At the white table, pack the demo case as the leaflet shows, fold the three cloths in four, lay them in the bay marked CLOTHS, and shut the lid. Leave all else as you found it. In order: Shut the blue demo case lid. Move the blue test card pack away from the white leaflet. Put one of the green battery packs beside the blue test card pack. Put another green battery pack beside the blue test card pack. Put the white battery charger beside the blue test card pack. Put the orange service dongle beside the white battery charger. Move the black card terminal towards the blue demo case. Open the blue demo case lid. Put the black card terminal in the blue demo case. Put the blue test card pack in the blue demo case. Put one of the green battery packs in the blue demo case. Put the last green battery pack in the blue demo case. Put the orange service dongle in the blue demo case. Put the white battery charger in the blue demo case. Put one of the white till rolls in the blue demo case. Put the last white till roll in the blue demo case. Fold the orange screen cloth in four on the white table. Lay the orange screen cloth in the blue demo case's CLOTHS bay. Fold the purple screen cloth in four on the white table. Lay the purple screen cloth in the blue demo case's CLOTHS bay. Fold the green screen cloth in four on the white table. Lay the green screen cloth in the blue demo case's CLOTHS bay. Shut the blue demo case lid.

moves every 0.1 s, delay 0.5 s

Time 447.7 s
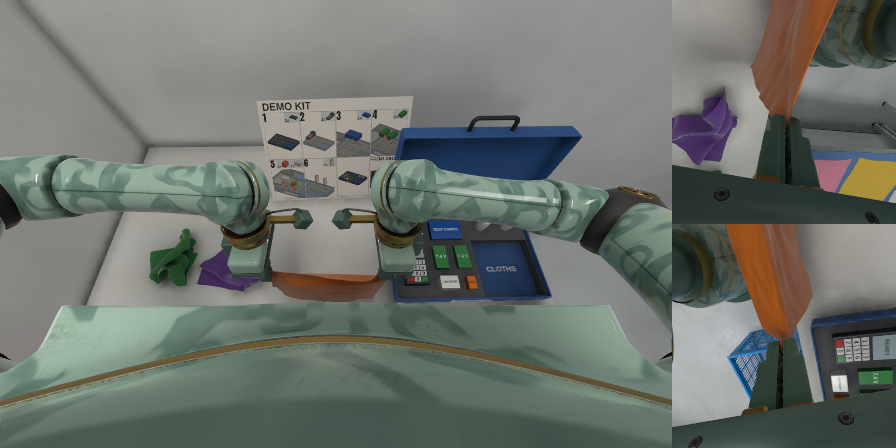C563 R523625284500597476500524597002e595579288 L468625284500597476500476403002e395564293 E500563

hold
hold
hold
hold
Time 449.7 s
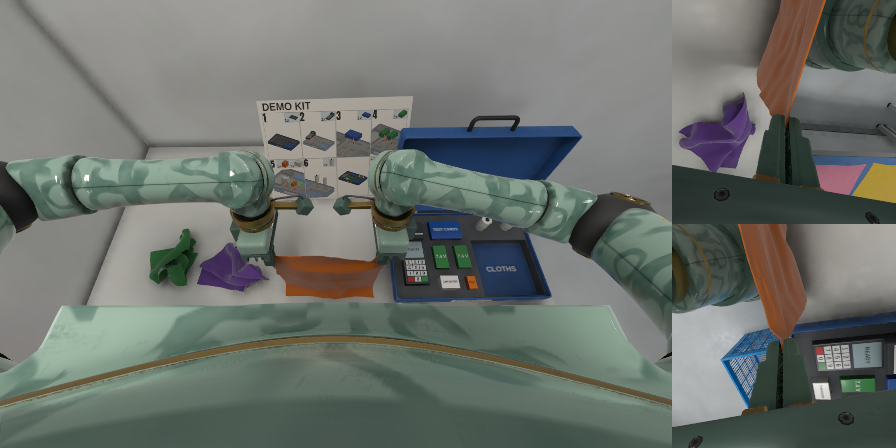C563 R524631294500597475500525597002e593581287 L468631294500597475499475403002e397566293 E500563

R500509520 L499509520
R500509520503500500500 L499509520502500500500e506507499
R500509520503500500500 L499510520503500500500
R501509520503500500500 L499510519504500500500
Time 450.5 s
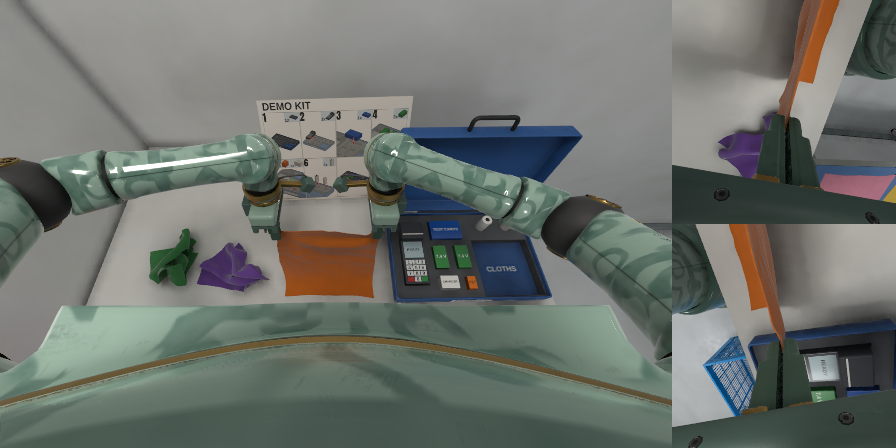C563 R524640312500598478500522598002e587584288 L468639312500598478500478402002e403570295 E500563

R501518506508500499500e498512490 L500517506508500500500
R500519501508500500500 L499519500508500500500
R500518498507500500500 L499518497507499500500
R501513497506500500500 L499513496505499500500
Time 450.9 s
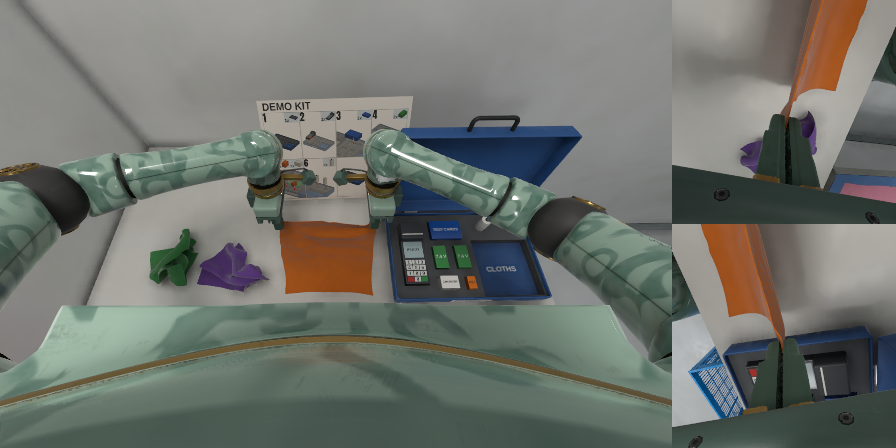C563 R524645322500599484500516599002e583585289 L468645322500599484499484401002e406572295 E500563

R501508497 L500508497504500500500
R501504498 L500504498
hold
R500500499501500499500
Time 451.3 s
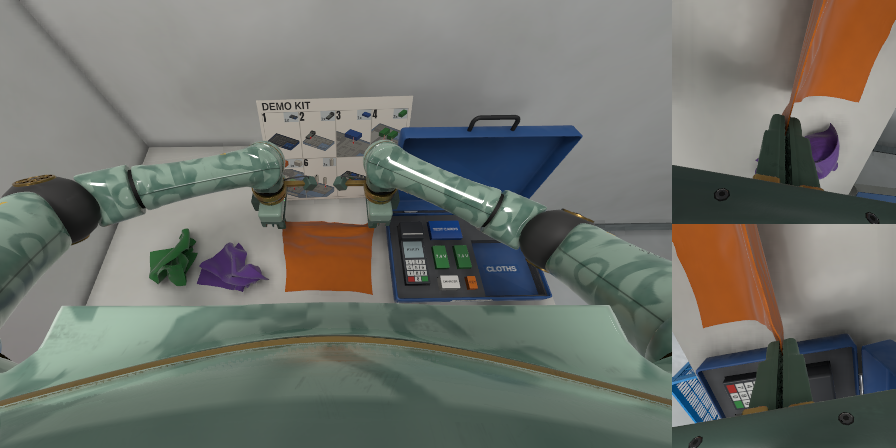C563 R524653325500600494500506600002e582589285 L468652325500600494499494400002e407576293 E500563

hold
hold
hold
hold
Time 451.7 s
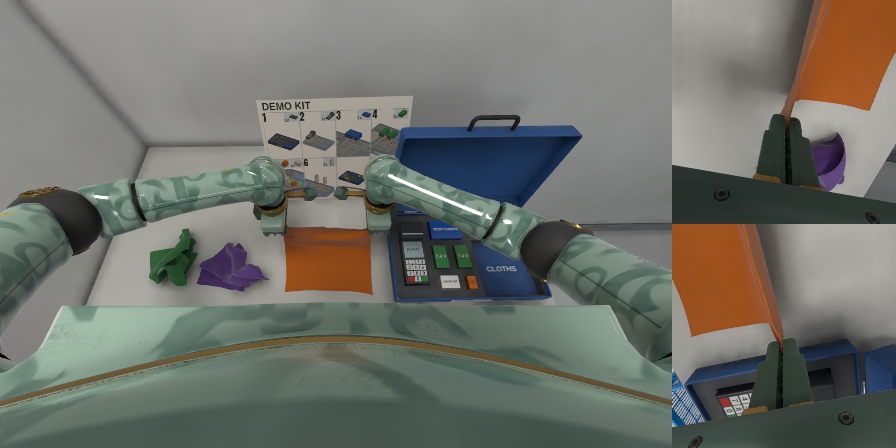C563 R524657324499600499500501600002e582591283 L468656324500600500500500400002e407579291 E500563

R501501498501500500500 L500502498501500500500
R501504496503500500500 L500504496503500500500
R501508492506500500500 L500508492506500501500
R501511488508501500500 L500512488508500501500
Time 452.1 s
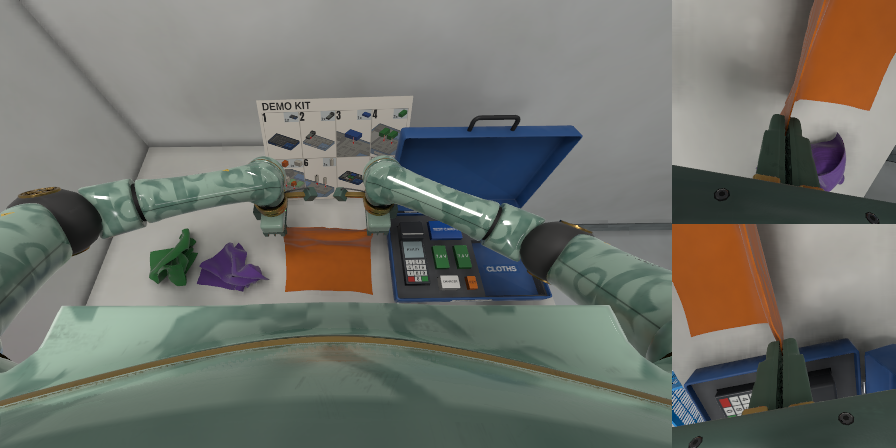C563 R524657324500600500500500600002e582591282 L468657324500600500500500400002e407579291 E500563

R502513486509500500500 L501513487509500500500
R502514486509500500500 L501514486509500500500
R501514486509500500500 L501514486509500500500
R501515486509500500500 L500514487509500500500
R500515485509500500500 L500514487509500500500
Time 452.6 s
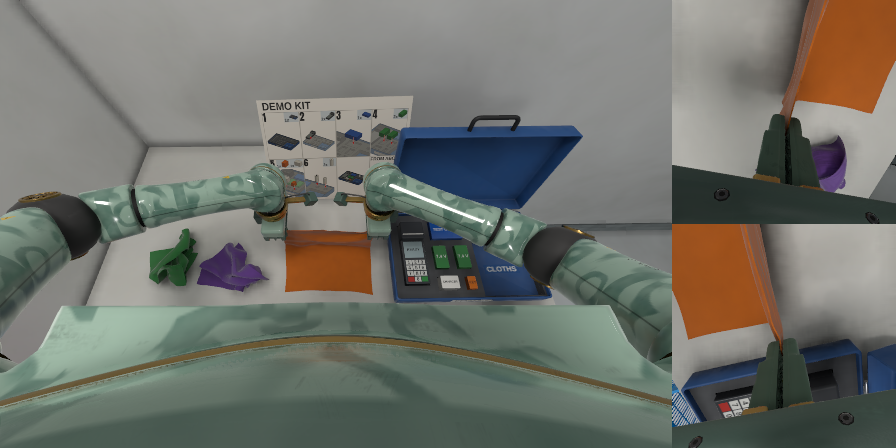C563 R524659322500600505500495600002e584593280 L468659322500600505500505400002e406580289 E500563

R500514484508500500500 L500514486508500500500
R501514485508500500500 L500514486508500500500
R501514485508500500500 L500514486508500501500
R500513485508500500500 L500513486508500501500
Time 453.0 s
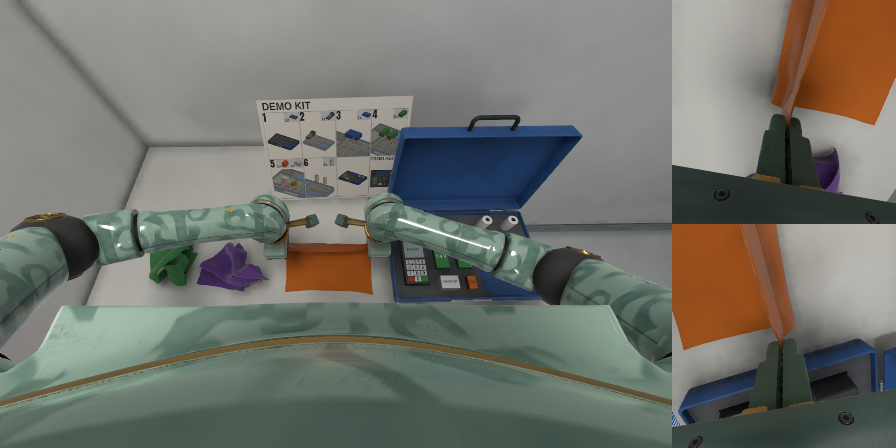C563 R524665316500598518500482598002e587596273 L468665316500598518500518402002e404585284 E500563

R500513485508500500500 L500513486508500500500
R501512485507500500500 L500512486508500500500
R500510486506500500500 L500510487506500500500
R500507487505500500500 L500508488504500500500
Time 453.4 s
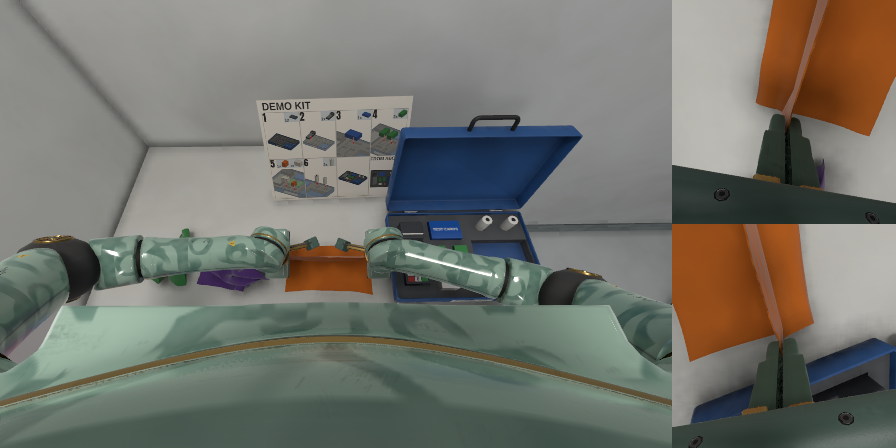C563 R524671310500596529500471596002e589600266 L468671311501596528500528404002e403590277 E500563

R500506488503500500500 L500506489503500500500
R501505490502500500500 L500504490503500500500
R501504490502500499500 L500503491
R501502493 L500503493
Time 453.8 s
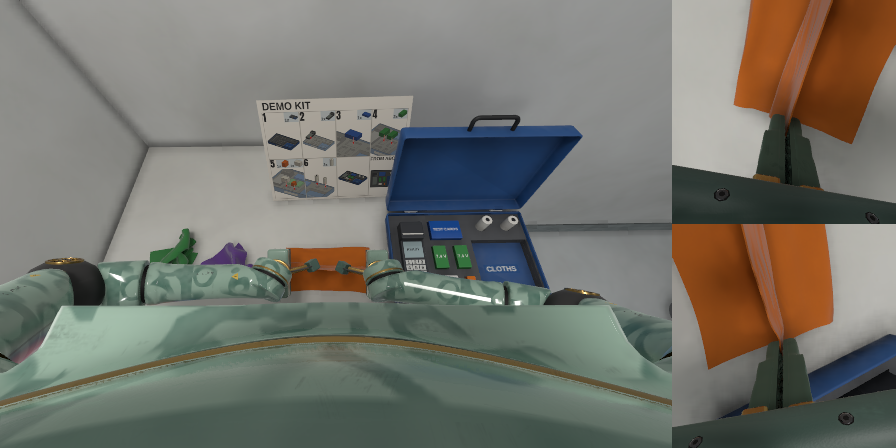C563 R524677304500592540500460592002e589602259 L468677305500592540500540408002e404594271 E500563

R500501496 L500502496501500501500
R500501498
hold
hold
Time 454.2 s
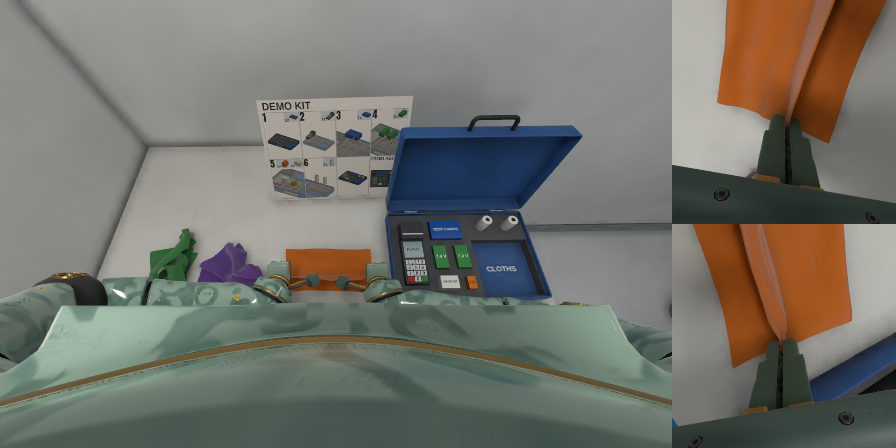C563 R524680298499589546500454589002e589604255 L468680299500589546500546411002e404597267 E500563

hold
R500499499501500500510 L500499499500500500510
R500498498501500500518 L500498498500500500518
R500497497 L500497497
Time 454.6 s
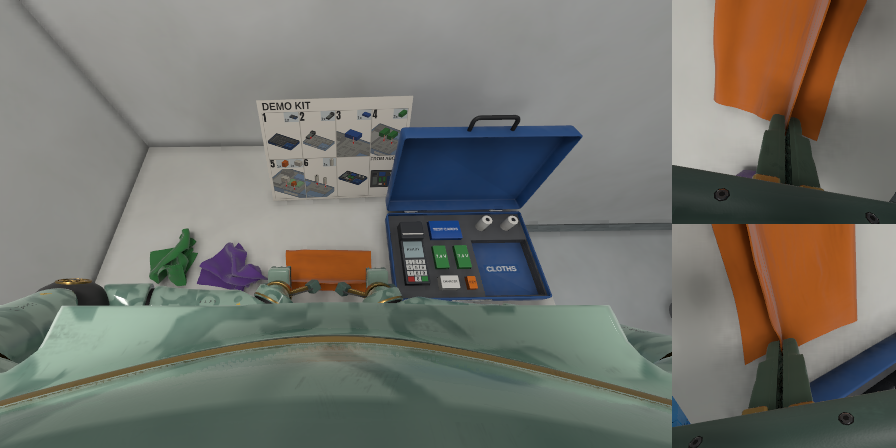C563 R524681295500588547500453588002e589604253 L468681297500588547500547412002e405598265 E500563

R500495497 L500496496
R500492494 L500493494
R500490491500500501504 L500489492500500500504
R500486489 L500485489e493496498
R500484490 L500484489
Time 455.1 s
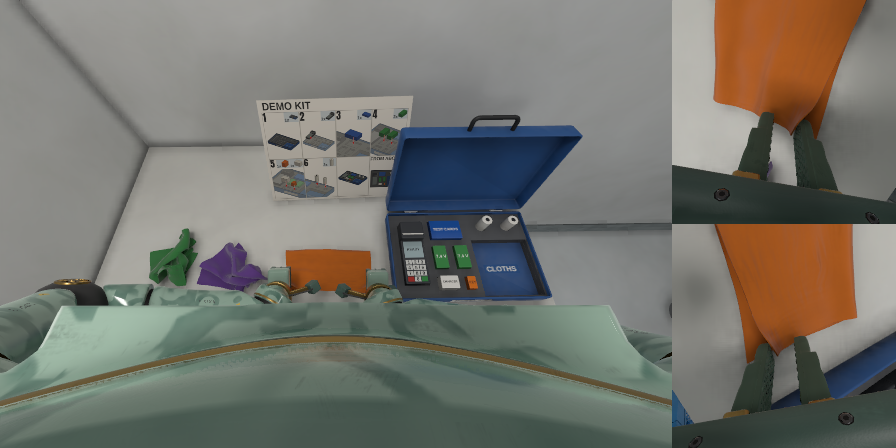C563 R524681295500588547500453588020e589604252 L468681297500588547500547412020e405598265 E500563

R500489494 L501489494
hold
L500500500
hold
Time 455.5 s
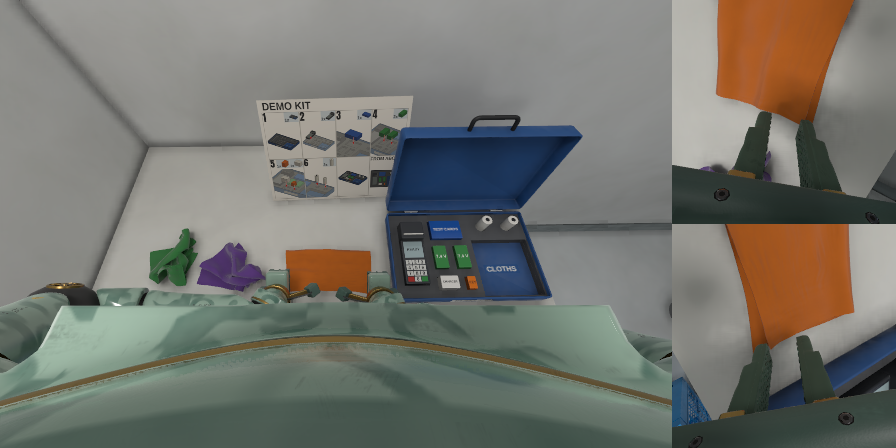C563 R524677292500588547500453588024e591604251 L468677294500588547500547412024e403597264 E500563

hold
R500499499
R500497501498500500503 L501497501499500499503
R500493504496499500500 L502493502497499498500
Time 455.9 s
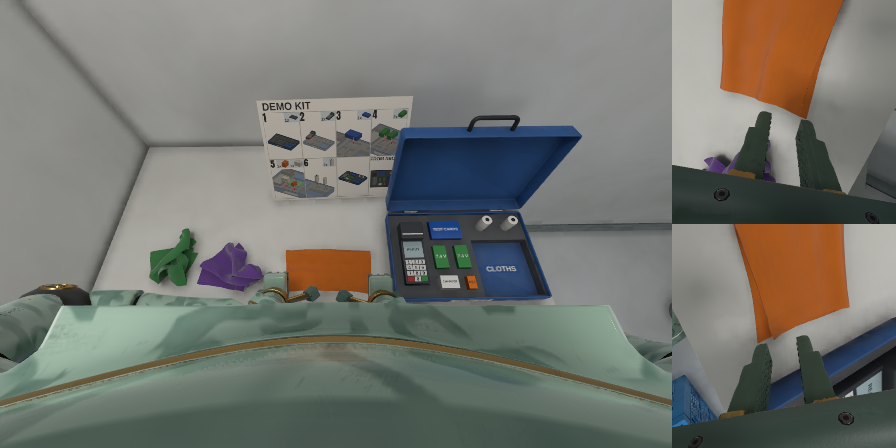C563 R524674289499588547500453588024e592604249 L468673292500588547500547412024e401597263 E500563

R499487507494497500507e504495513 L504487505494498497507
R498479511490495500500 L506479508490497496500
R498474515487494500506 L508475510487496495507
R498475517487492500500 L509475511488494494500
R498477519488490500504 L509478511490491493505
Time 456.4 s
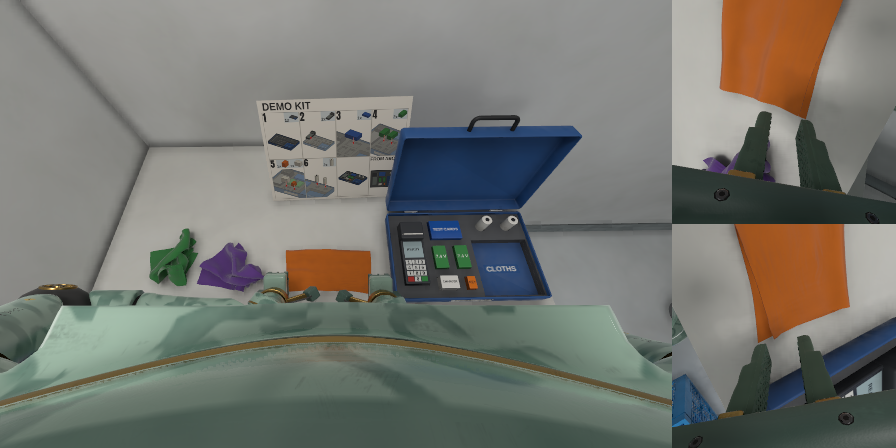C563 R524673290499589546500454589027e592604249 L468673292500589546500546411027e401597263 E500563

R498482520489489500500 L508483510492489493500
R498485520491488500500 L508485510494487493504
R498487521492488500500 L508487510494486493500
R498487521492488500505 L508488510494486493505
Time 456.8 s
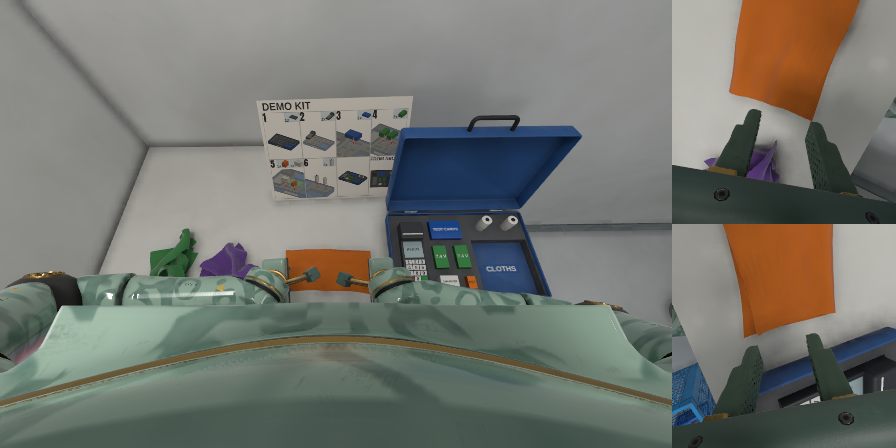C563 R524665294497594533494467594040e594601256 L471665295504594534507533406041e399593267 E500563

R499488520492488500500 L507488510495486493500
R499487520492488500500 L507487510496486493504
R499488519493489499500 L507488509496487493500
R499490516494490499503 L505491508496489494500
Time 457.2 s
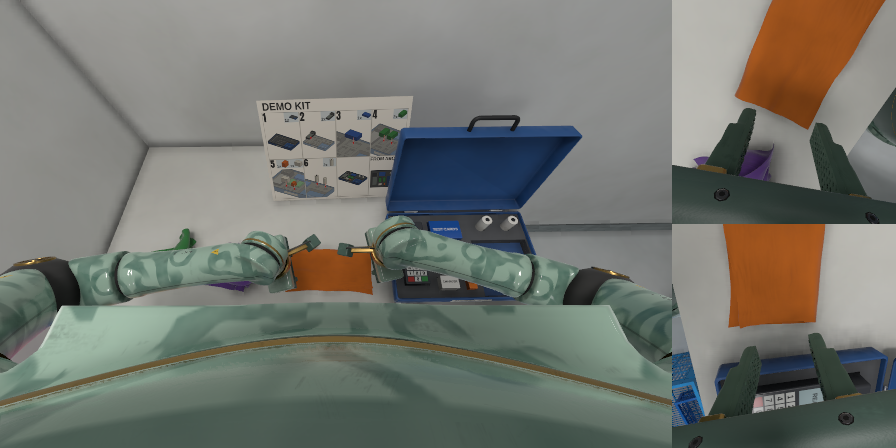C563 R523656303492598517478482596044e595596267 L475656299509597522525519405050e399591271 E500563

R500493511496493500500 L504494505497493496500
R500496505498497501500 L502496502499496498500
R500497501499499500500
R500499500 L500499500500500500500
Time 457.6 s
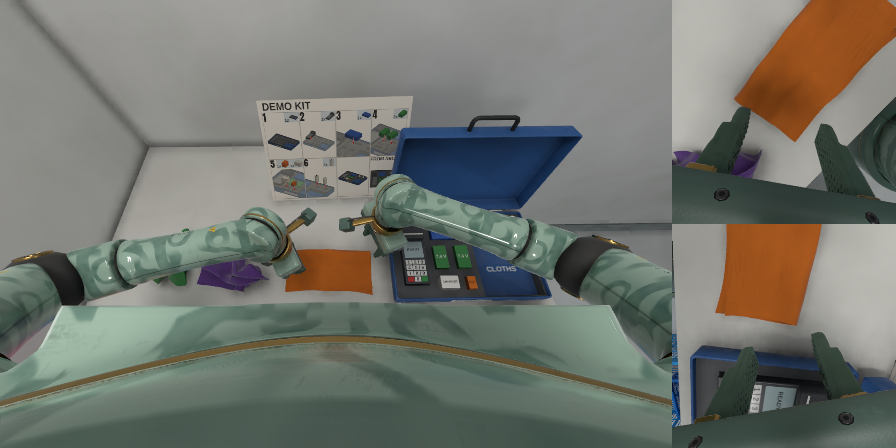C563 R522651312490599503460494591049e592591277 L478651304516597516547507412059e400591273 E500563

hold
hold
hold
B500500501
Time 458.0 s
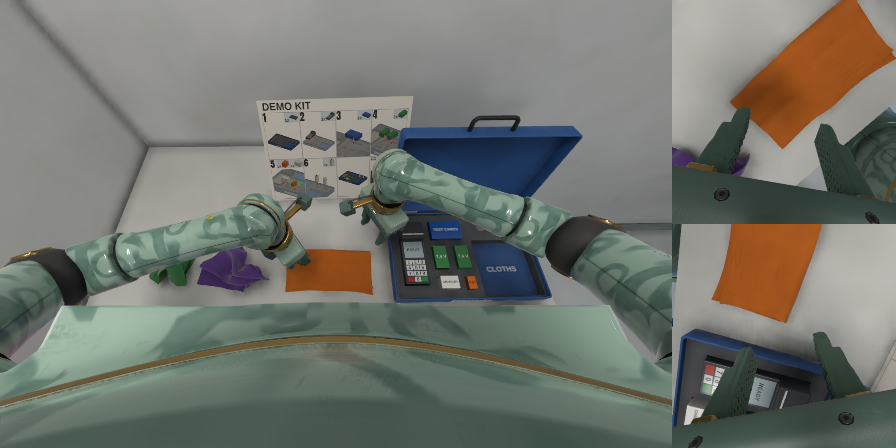C563 R522648317491599495450500587052e590588283 L480648306520597514557500418059e401590274 E500563

B498498508
B495494521
B492490536
B490486549
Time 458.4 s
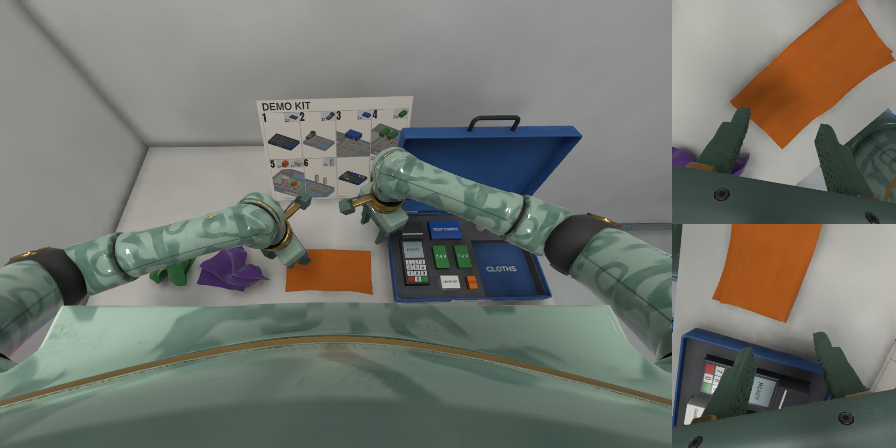C563 R522647318491599495450500587052e589588283 L480648306520597514557500418059e401590274 E500563

B488483558
B486481566
B485480570
B485480570
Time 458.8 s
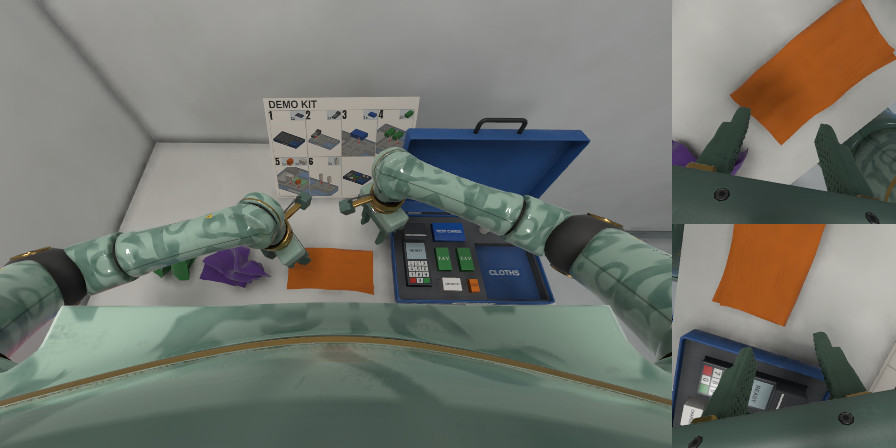C563 R522648317491599495450500587052e590588283 L480648306520597514557500418059e401590274 E500563

B486481567
B488483559
B489486550
B492490537
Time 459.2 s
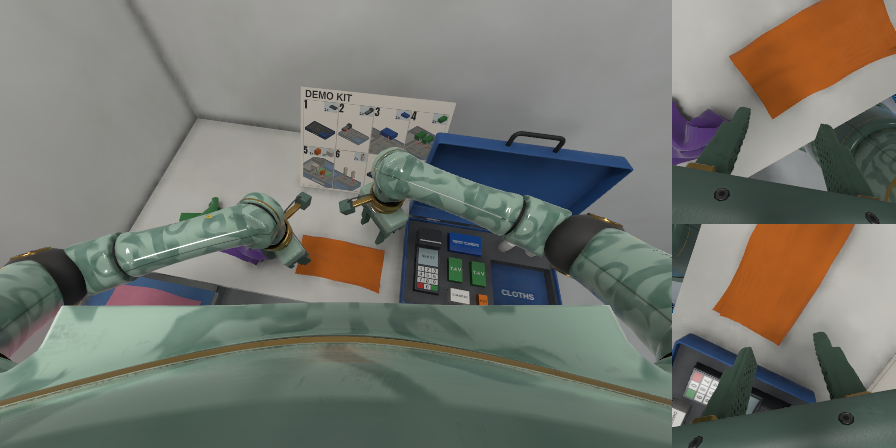C563 R522647318491599495450500587052e590588281 L480648306520597514557500418059e401590278 E500563

B495494522
B498498509
hold
L500500500
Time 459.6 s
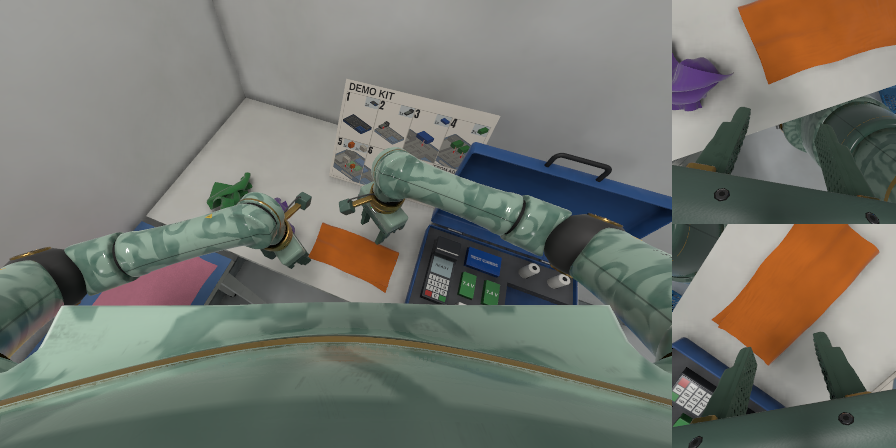C563 R522647318491599495450500587052e590588282 L480648307520597514557500418059e401590277 E500563

hold
hold
R500500499 L500500499
R500505500e502501504 L500506500e500506500
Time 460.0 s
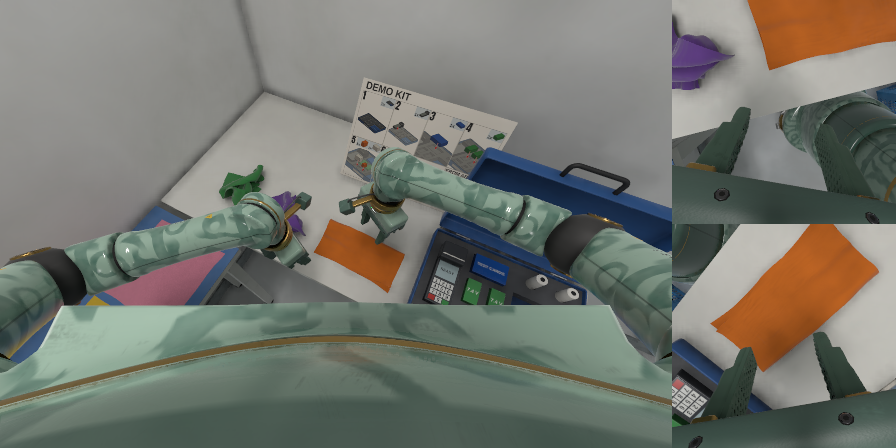C563 R522647318491599495450500587052e589588283 L480647307520597514557500418059e400590274 E500563

R500514500e504506508 L500514500e500515500
R500521500e504512509 L500521500e500522500
R499525500e502515508 L500524500e500524499
R500525500e502516507 L500525500e500524499
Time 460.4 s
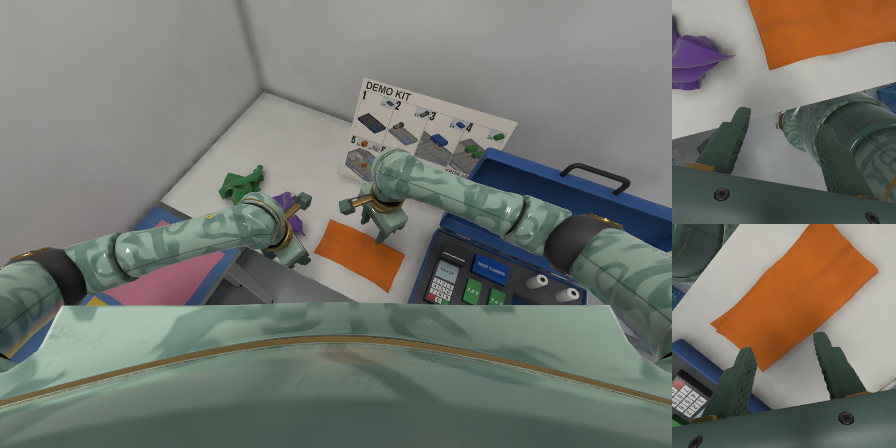C563 R522647318491599495450500587052e589588283 L480648306520597514557500418059e400590274 E500563

R500522500e503516506 L500522500e500523500
R500518500e503514507 L500519500e500522501
R500512500e504511509 L500513500e499520502
Re503504507
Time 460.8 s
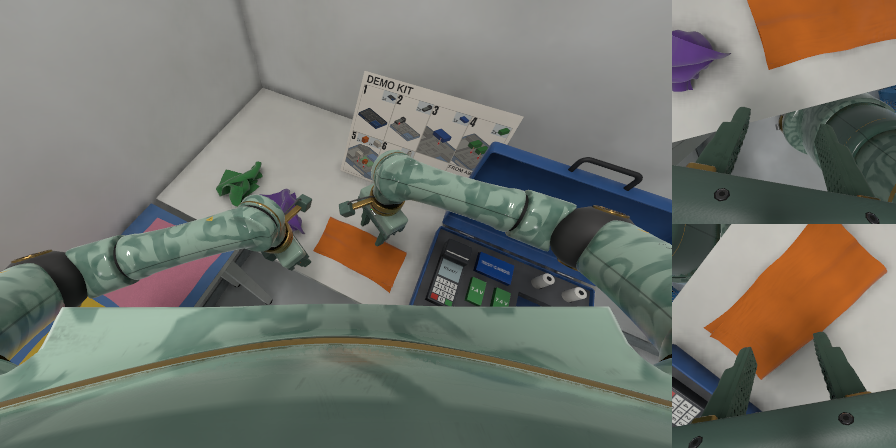C563 R522648317491599495450500587052e590584285 L480649305520597514557500418059e401589273 E500563

hold
L500499499
hold
hold
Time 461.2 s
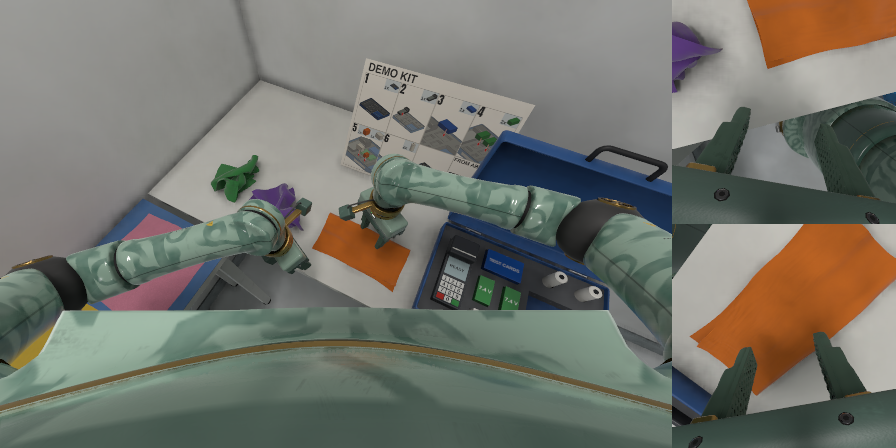C563 R522649315491599495450500587052e591583286 L480649304520597514557500418059e401592272 E500563

R500501501500498500500 L504501501501498499500
R501502503499495501500 L510502501502496498503
R501503505499492501500 L518504502504493497500
R501505507499489501500 L526505503505491495500
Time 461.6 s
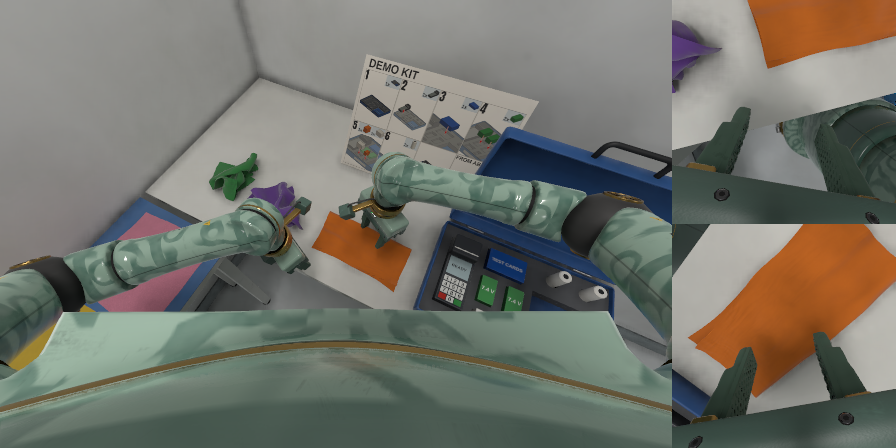C563 R522647315491599495450500587052e592581288 L480647304520597514557500418059e400591272 E500563

R501506509498487502500 L529506503506489494500
R501506509498486502500 L531506504507488494500
R501507509499486502500 L532508504507488494500
R501509509499486502500 L532509503507488493500
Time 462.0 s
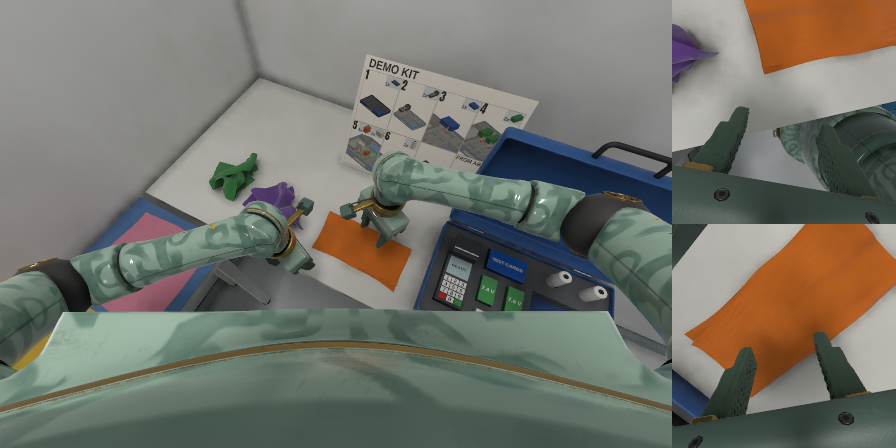C563 R523648316491599493445500584052e592581288 L483648304521596517561501421062e402593271 E500563

R501514507499485501500 L530512502508488493500
R500518505499486501500 L528515501508488494500
R499521502500488500500 L524517500508490495500
R499521501500490500500 L519517500507492496500
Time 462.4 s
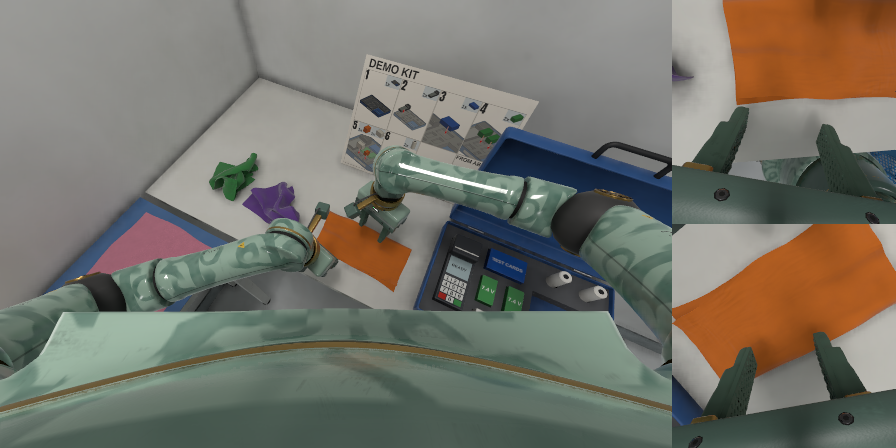C563 R523651320490599489429501571052e590581289 L496651306526592530574501433062e411599268 E500563

R500517500500494500500 L511515499504495498500
R500512501501497500500 L505511499502498499500
R500510500 L502508499e501499502
R499508499 L500507500
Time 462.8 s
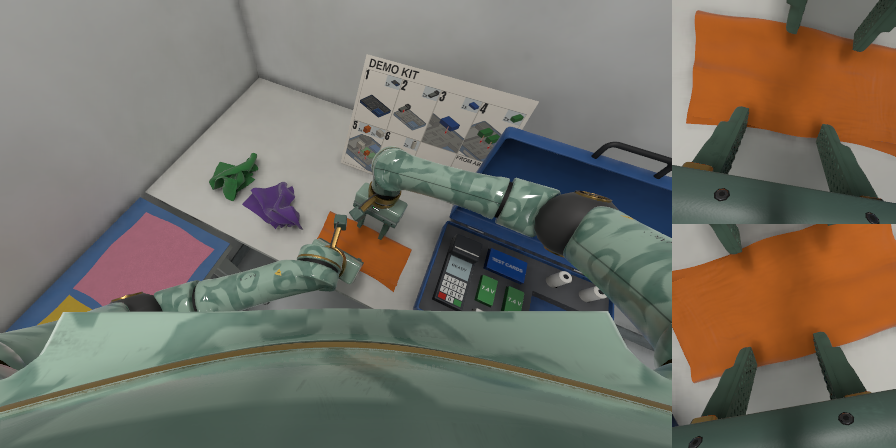C563 R523658323491598485416500554052e585583289 L509657306527585544585500447062e424606261 E500563

R500505500 L499505500
R500503500 L500503500
hold
hold
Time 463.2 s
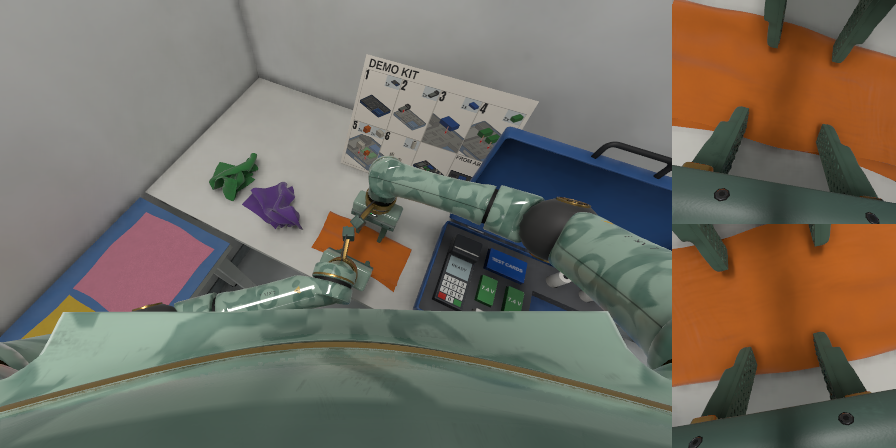C563 R523665323492598484411500546052e581586289 L514663306527582550588500453062e430608258 E500563

hold
R501502500 L500502500
R501502501 L500502501
R502502503 L501502502
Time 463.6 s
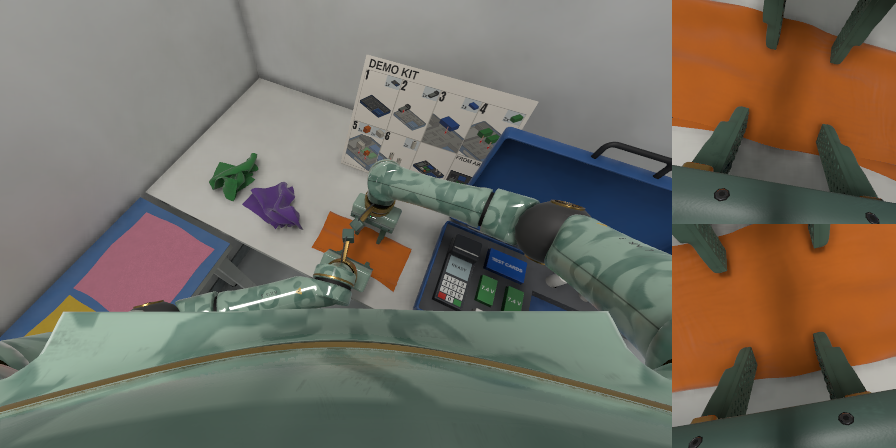C563 R523667323492599485411500546052e579587288 L514665307527582551588500453062e430608259 E500563

R503502504 L502502503
R503502505 L502502504
R503502505 L501502505
R504502505 L501502505
R504502505 L501502505
R504502505 L501502505
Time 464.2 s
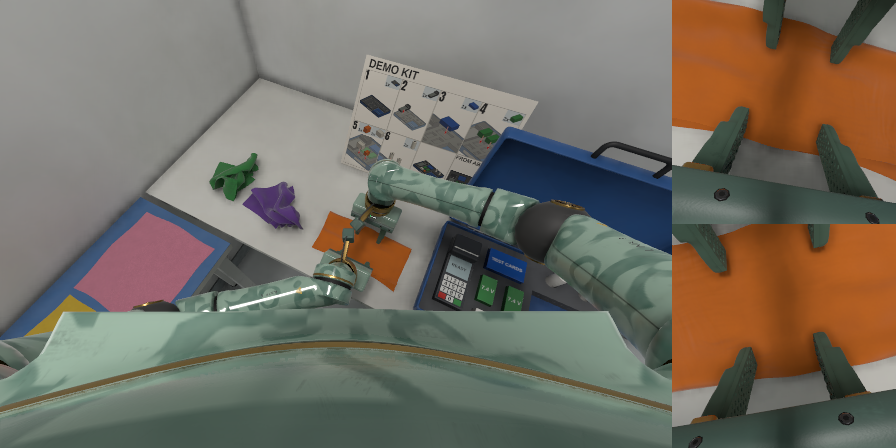C563 R523667324492599485411500546052e579587289 L514665307527582551588500453062e431608259 E500563

R503502504
hold
hold
R502498501 L500498501
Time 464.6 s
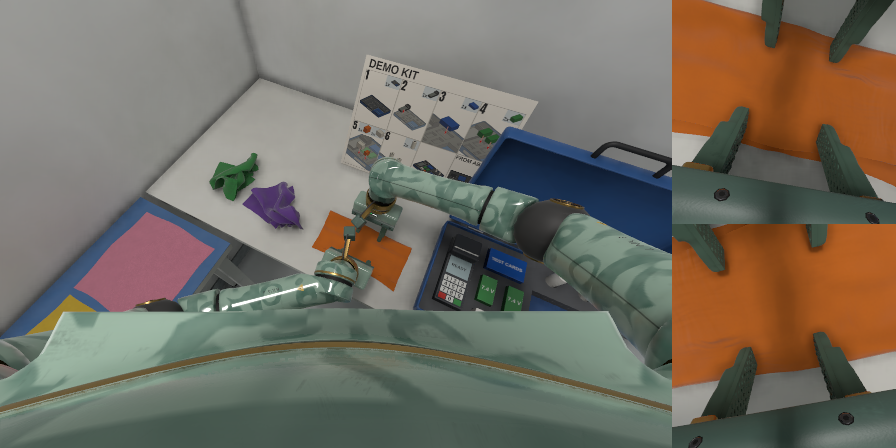C563 R524667325492598485411500546052e579586289 L515665308527582550588500453062e431608260 E500563

R501495501 L499494499
R499495502 L498494493
R497497502 L496497487
R498500501 L496501490
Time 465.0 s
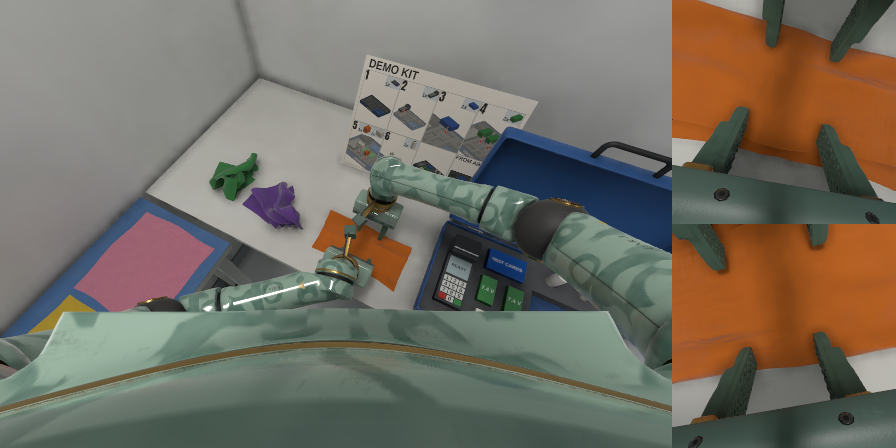C563 R524667326492598485411500546052e579586289 L515665309527582550588500453062e432608261 E500563

R500503501 L498505495
R500505501 L500506499
R500505500 L500505500
L500503500
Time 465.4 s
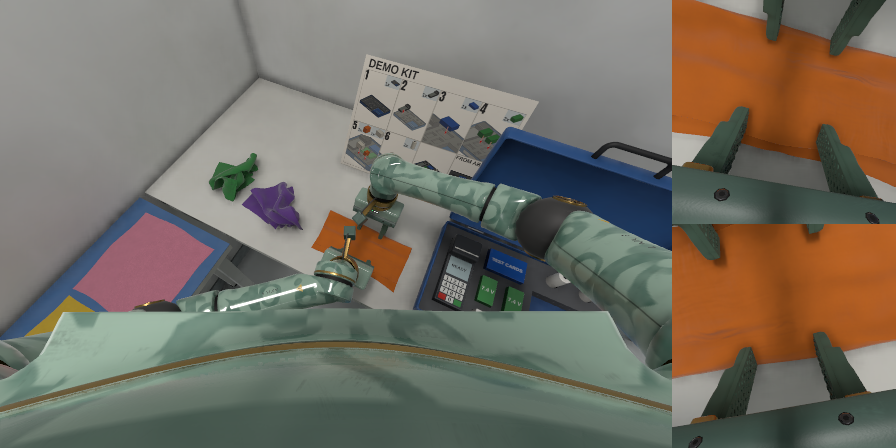C563 R524665326492599485412500547052e579585289 L514663306527582550588500453062e431608259 E500563

R500502499
hold
R500502499499500500494 L499502500500500501493
hold
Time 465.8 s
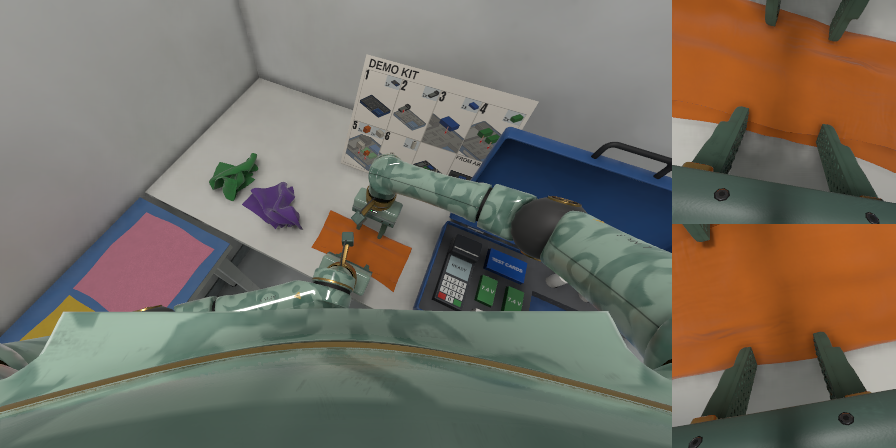C563 R524667327492599485412500547052e578586289 L514665305527582550588500453062e430609257 E500563

hold
R500502499500500500497 L499502500500500501497
hold
hold
R501502499499500499495 L499502501500500501494
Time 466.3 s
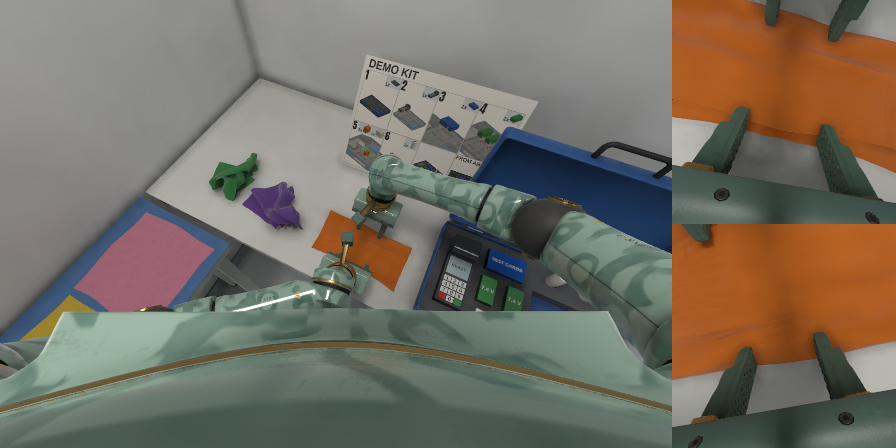C563 R524667327492598485412500547045e578586290 L514665305527582551588500453061e430609257 E500563

hold
hold
R501502499500500500493 L498502501500500501492
hold
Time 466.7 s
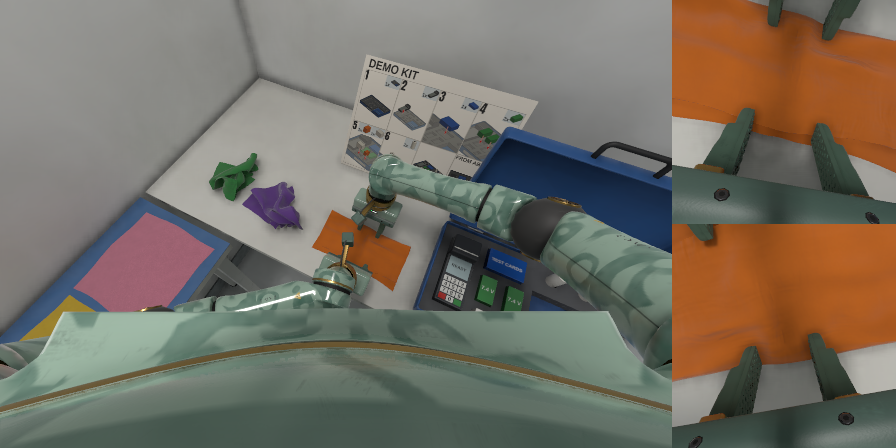C563 R523667327491598485412499547043e578586289 L514665305527582551588500453052e430609257 E500563

R501502499500500499497 L498502501500500501497
hold
hold
R501502499499500500496 L499502501500500501494
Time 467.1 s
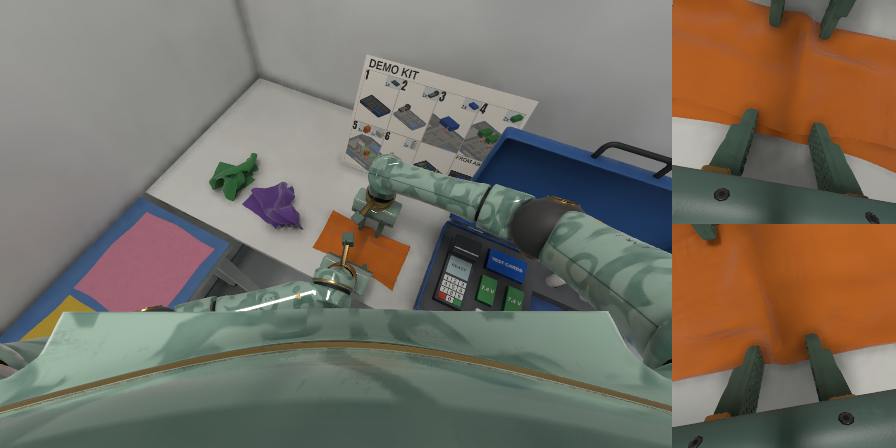C563 R523667327492598485412500547038e577586290 L514665305527582550588500453047e430609257 E500563

hold
L498502500500499501497
hold
hold
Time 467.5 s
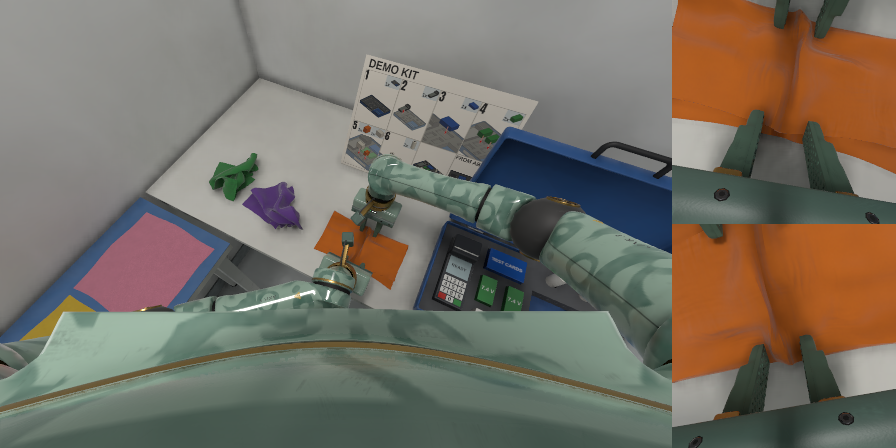C563 R523667327492599485412500547029e577586290 L514665305527582550588499453037e430609257 E500563

hold
R501502499500500499494 L499502501500500500494
hold
R501502499500500500497 L498502501500500501500
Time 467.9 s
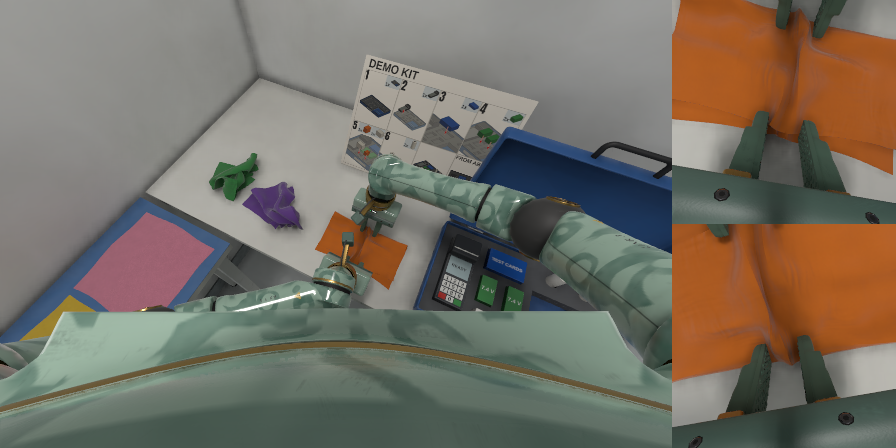C563 R523667327491598485412500547025e577586290 L514665305527582550588500453028e430609257 E500563

hold
R502502499499500499496 L499502500500500501492
hold
L499502500500500501497
